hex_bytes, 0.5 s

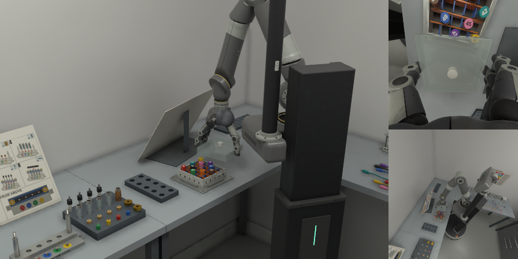R 114 874 2004, 0 100 1, -83 -1 56, 135, tips 0 -82 176, 30 95 176, 0 76 178, -30 94 176. Camera 976, 0 37 93, 100 -1 0

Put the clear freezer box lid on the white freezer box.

D148708267FB7F29CA363800800800800800800800800800800800800
